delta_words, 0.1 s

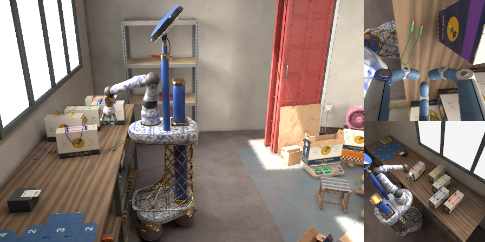R -532 863 2176, -12 99 10, -91 -15 39, 19, tips 0 -18 133, 15 8 133, -16 9 132. Base. Camera 1039, 0 36 93, 100 1 0

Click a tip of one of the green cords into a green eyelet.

R right 34 down 22 near 28 tipnear 1 cw 11 tipright 2 open 1t500500500i500500500m500500500 B500500500
